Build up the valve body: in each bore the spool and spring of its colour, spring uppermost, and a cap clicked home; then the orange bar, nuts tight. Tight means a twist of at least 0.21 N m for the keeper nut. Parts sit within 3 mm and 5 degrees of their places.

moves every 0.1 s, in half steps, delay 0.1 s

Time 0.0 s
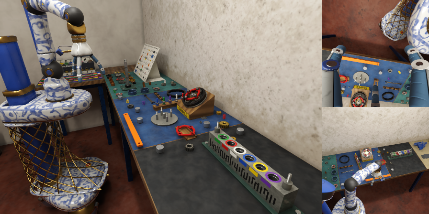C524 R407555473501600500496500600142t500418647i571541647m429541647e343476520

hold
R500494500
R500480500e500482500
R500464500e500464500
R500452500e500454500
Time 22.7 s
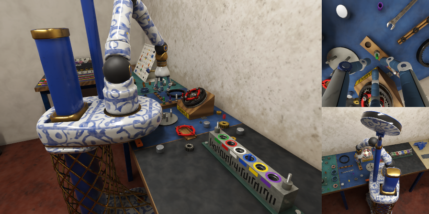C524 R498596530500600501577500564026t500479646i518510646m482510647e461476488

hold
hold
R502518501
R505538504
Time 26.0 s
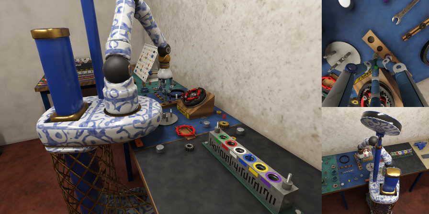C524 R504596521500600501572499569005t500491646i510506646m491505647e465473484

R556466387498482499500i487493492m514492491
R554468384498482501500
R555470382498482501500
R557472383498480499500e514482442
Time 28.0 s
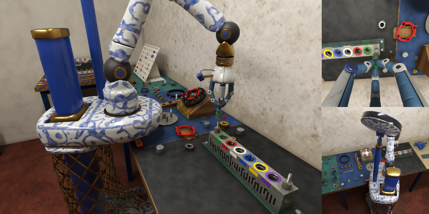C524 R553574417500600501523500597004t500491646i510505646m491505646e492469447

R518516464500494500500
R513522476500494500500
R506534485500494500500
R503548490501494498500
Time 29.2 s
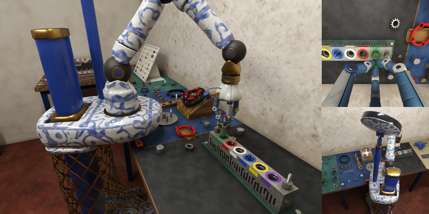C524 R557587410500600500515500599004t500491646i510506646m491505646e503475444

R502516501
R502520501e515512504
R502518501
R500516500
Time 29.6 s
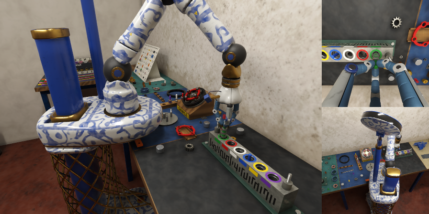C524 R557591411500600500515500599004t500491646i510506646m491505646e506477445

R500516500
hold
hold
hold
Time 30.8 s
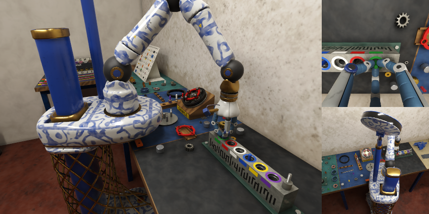C524 R557603410500600500515500599008t500489646i512506647m490506647e512482443

Rt500498500i501501500
Rt500497499i503502499m497502499
Rt500497500
Ri501501500m497502500
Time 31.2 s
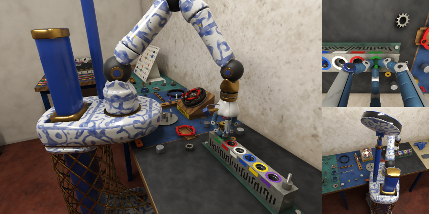C524 R557603410500600500515500599012t500487646i513507646m488507646e512482443

Rt500498501
hold
hold
R502476501t500499500
R501450502t500497500i502501500m498501500
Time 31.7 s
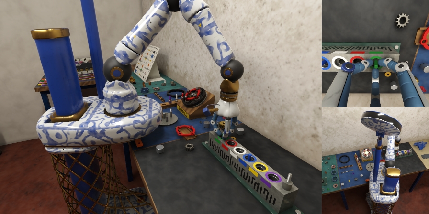C524 R557601410500600500515500599016t500484647i514508646m486508647e511481443

R497432510500502500500t500495500i504502500m497502500e462470517
R497428518500504500500t500497500i503501500m498501500e457468519
R496448530500504500500t500497500i503502500m497502500e464474519
R492472537500506500500m498501500e474484520
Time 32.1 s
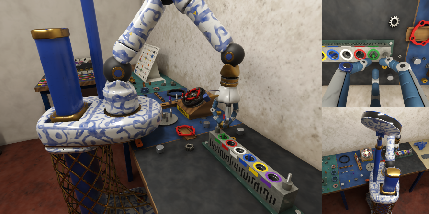C524 R557588414501600500517500598023t500480647i517510646m483510647e502474446

R491490541
R490498545499504502500
R486500565500508500500
R481500592500512500500
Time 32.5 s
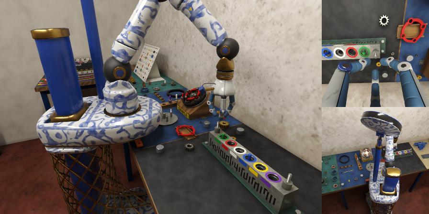C524 R554587425500600500522500598026t500479647i518511646m482510647e498472451

R477498616500512500500
R474498626502514501500
R473500629502514501500e462494550
R473500629500514500500
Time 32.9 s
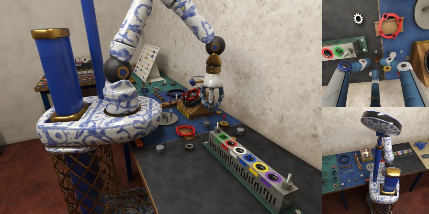C524 R549587450500600500531500595026t500479647i518511646m482510647e490470460

R472500631500514500500
R475500630502514501500
R475500628502516501500
R475500630502516501500
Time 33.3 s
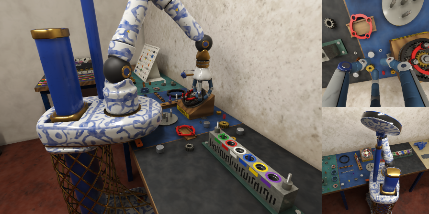C524 R544587477500600500541500591026t500479647i518511646m482510647e483471470

R473500629502514501500e473518555
R473500628502514501500
R473500629500514500500
R473500629502514501500
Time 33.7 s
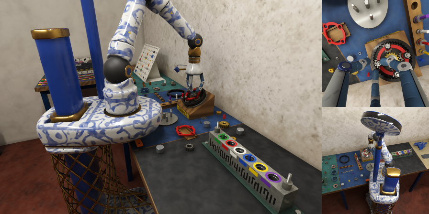C524 R538587505500600499550501586026t500479647i518511646m482510647e478475482

R473502628502514501500
R476504624502514501500e482538559
R477510614502512499500
R480516596502510499500
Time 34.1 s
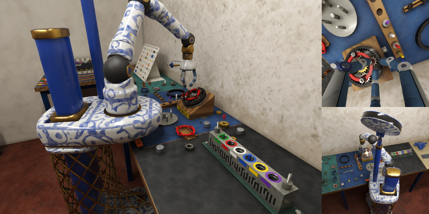C524 R533587531500600500559501581026t500479647i518511646m482510647e474483494

R486518565502508501500
R492520544502506501500
R495524534502504499500
R494528529502504499500
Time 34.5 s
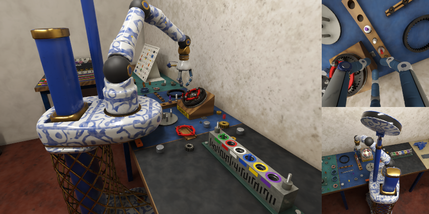C524 R531592542500600500562500578026t500479647i518511646m482510647e474489500

R496530524500504500500
R498528516500504500500
R500516508
hold
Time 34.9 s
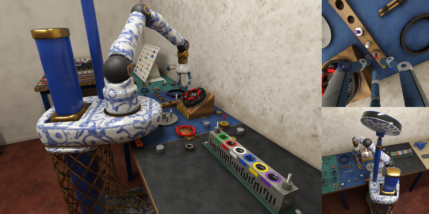C524 R530597546500600500564500577026t500479647i518511646m482510647e475493503

hold
hold
hold
R500516500
R502534501
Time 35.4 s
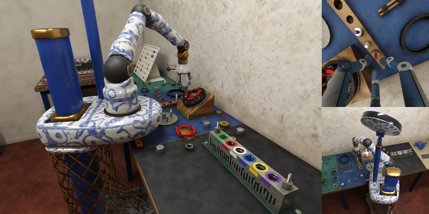C524 R530597546500600500564500577026t500479647i518511646m482510647e475493503

R502544501
R502544501t500503500i498499500m502499500
R500536500t500502499i498498499m503498499
R501526498t500506498i493496497m507496497e501516511
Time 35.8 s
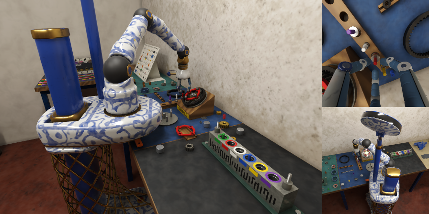C524 R531607546500600500564500577023t500481646i517510646m483510646e477498506

R501514498t500501500i500499500m501500500
Rt500503499i497498499m503498499
R500500500t500499501i502501502m498501502
Rt500501500i499500500m501499500
Rt500500501i501501501m500500501
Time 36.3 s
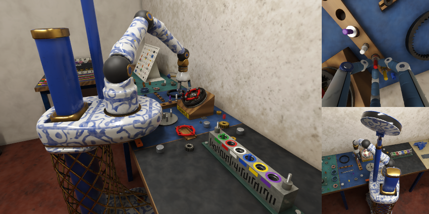C524 R531609546500600500564500577018t500483646i515508646m486508646e477500507

Rt500503501i497499501m503498501
Rt500504501m503498501
Rt500505500i496498500m504498500
Rt500505500i495497500m505497500
Rt500505500i495497500m505497500
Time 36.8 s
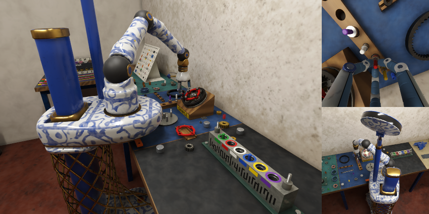C524 R531609546500600500564500577010t500488647i512507647m489506647e477500507

Rt500501500m501500500
Rt500502499i498498499m504498498
Rt500506497i494496496m508495495
Rt500506497
Ri494497496m507496496
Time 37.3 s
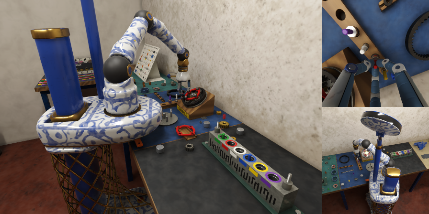C524 R531609546500600500564500577006t500490647i510506647m491505647e477500507

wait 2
R500474500t500507496i491495495m509494494
R500446500t500508496m510494494
R502422492500498500500i490494494m511493494
R502416484500496500500t500509496i489493494m511493494
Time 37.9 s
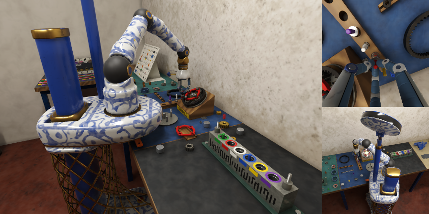C524 R531602546500600500564500577005t500490646i510506646m491505647e476495504

R505430481500494500500t500510495i488493493m512492493
R505450481t500511494i487492491m514492491
R506458477499496502500i487492492
R506454471499494502500e492474477
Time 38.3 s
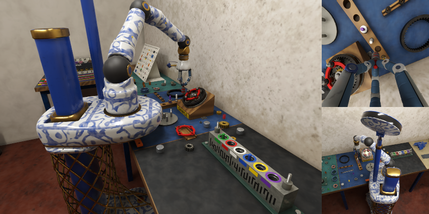C524 R531589542500600501562499579005t500490646i509506646m491505647e474487498

R508444463500494500500
R509438461498494499500
R508450465498494499500
R506468469
